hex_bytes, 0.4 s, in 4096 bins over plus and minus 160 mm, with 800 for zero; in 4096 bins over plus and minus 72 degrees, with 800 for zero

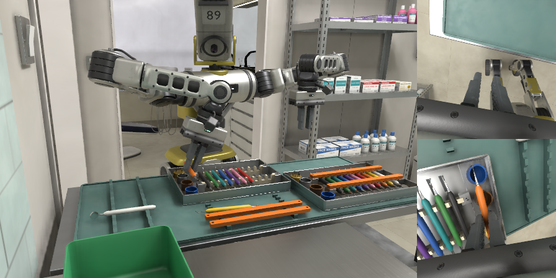R -45 300 818, -35 93 -11, -89 -37 -27, 9. L 332 253 1098, 0 100 0, -95 0 -31, 19. Base. Camera 370, 0 27 96, 100 0 0

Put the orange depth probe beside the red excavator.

7E02CA5EA7698107E8FF2800800800800800800D32800800800
